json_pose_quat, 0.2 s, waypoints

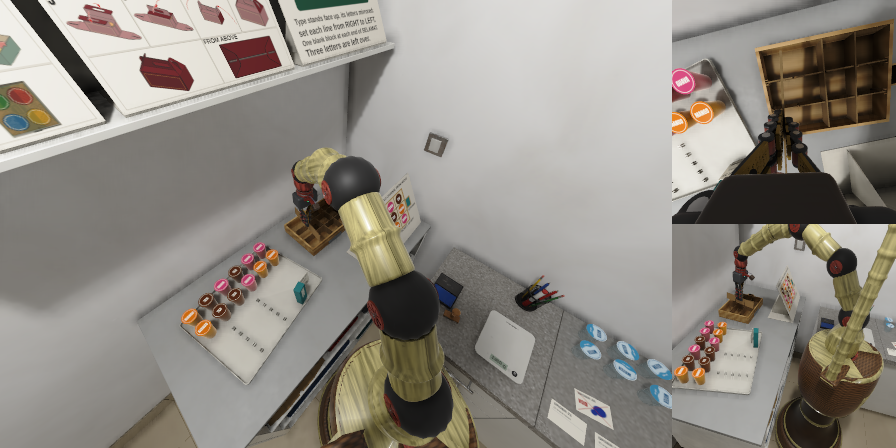R 738 77 992, 6 4 -100, 34 -94 -2, 2. Base. Camera 54 168 1752, 62 -21 -76, -32 -95 0
{"arm": {"position": [0.738, 0.077, 0.992], "rotation": [0.015, -0.984, -0.173, -0.031], "gripper": 0.002}, "base": [0.000, 0.000, 0.000]}

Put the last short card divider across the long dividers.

{"arm": {"position": [0.776, 0.067, 0.961], "rotation": [0.015, -0.973, -0.226, -0.038], "gripper": 0.000}}
